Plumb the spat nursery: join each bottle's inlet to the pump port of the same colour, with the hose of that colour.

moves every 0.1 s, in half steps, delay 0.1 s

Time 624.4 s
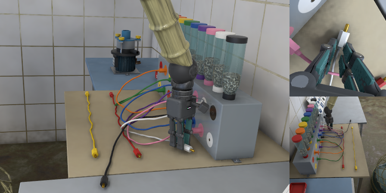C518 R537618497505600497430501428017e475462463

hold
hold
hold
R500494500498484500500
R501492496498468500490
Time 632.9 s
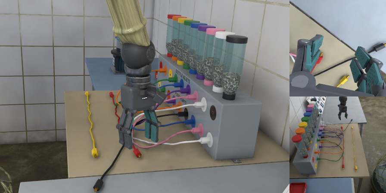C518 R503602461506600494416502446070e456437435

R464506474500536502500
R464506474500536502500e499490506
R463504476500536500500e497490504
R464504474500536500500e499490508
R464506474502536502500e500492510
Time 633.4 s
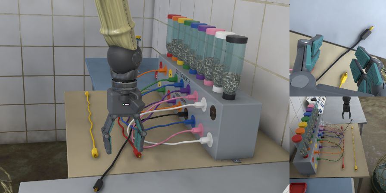C518 R494604454503600493402501478070e456433437

R461508475502536502500e501494508
R463508476500536502500e501496506
R467512476500536502500e505500509
R473518481500534500500e510508512
R480530487500522500500e518520515
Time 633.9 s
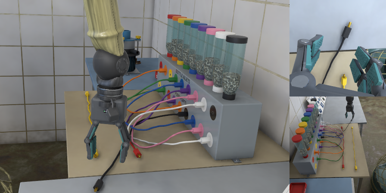C518 R484607447499600494401500512070e456432439

R487536492
R492524497
R498506500
hold
hold
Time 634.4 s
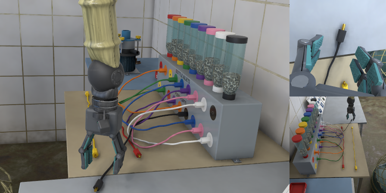C518 R482612445499600494402500518070e460437443

R498510500500498500460
R498522500500496500460
R500528500500496500463
R500528500500496500500
R498528502
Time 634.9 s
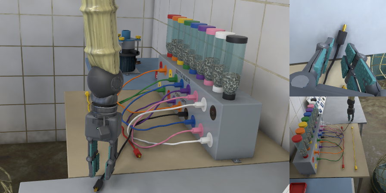C518 R482617445499600494401500516028e463440445

R498526502
R500514502
R500504500
R500500500
R498500502500500500486
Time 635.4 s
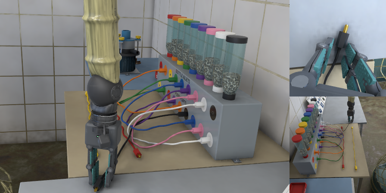C518 R482622445499600494401500515028e466445448

hold
hold
R500498500
R500496500
R500480500e488482486
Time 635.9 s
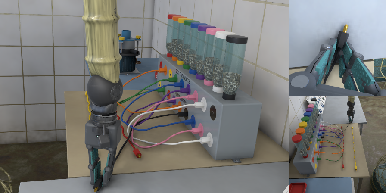C518 R482622445499600494401500515017e466445448

R501460504500498500500e477466478
R507440517500490500500e466450470
R515430531500480500490e462446470
R524430540500470500500e464452472
R527440545500466500500e468464472
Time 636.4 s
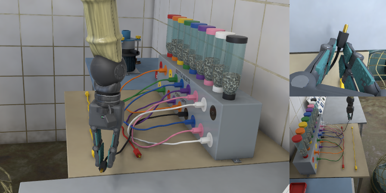C518 R485608450500600494400500505017e460435443

R527450545500464500500e473474477
R525456545500464500500e479482480
R522468538500464500500e486490484
R521480534500464500500e494500489
R521488534500464500500e498506489
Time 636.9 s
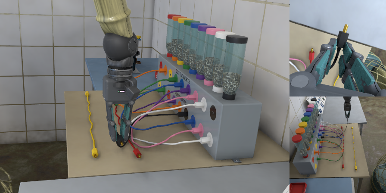C518 R491597460501600494403500474016e453428438

R521492532500464500500
R519494530502464500500
R518494529502464500500
R520492528500464498500e501510492
R522492526500464498500
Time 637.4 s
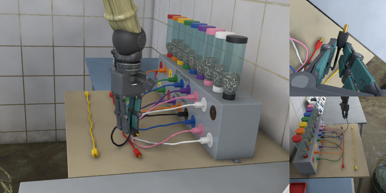C518 R497594469503600496420500440016e453430435

R522492526500464500500
R522494524500466500500
R522494524500464500500
R525494522500464500500e501518484
R527492521500464500500
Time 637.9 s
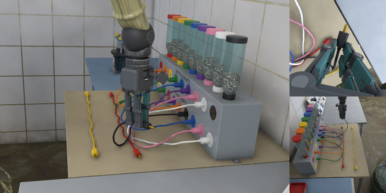C518 R503593475504600496444499417016e454433434

R527492521502464498500
R529494521502464498500
R533494520500464500500
R536492518500464500500e506524489
R538492518500464500500e506524489
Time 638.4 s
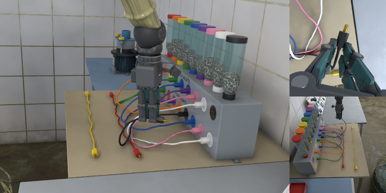C518 R512591480505600498476500403016e455438431

R540494517500464500500e507526493
R548492516500464498500e509526495
R552490517500466498500e511528498
R556490517500466498500
R569492521500470500500
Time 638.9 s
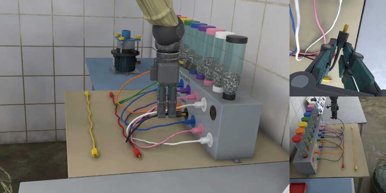C518 R525589485505600500509500400016e457445429

R581492525500478500500
R568504519500486498500e524534524
R543514511
R518510501
hold
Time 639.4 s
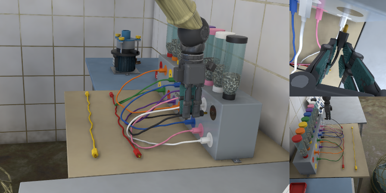C518 R541590489505600501524500403016e463453435

R498498502500500500500
hold
hold
R504500503
R509498506
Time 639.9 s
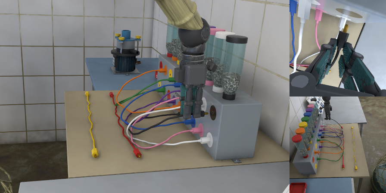C518 R541590489506600501524500403016e464454436

R511498510
R513498510500498500500
R511498506
R510498504
R508500503
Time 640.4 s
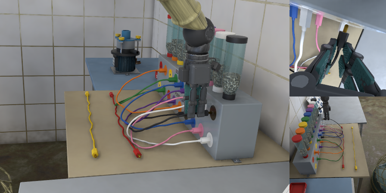C518 R544590490505600501525500403016e465455438

R510500504
R512498504
R515498507500500500500
R517498507
R519498507
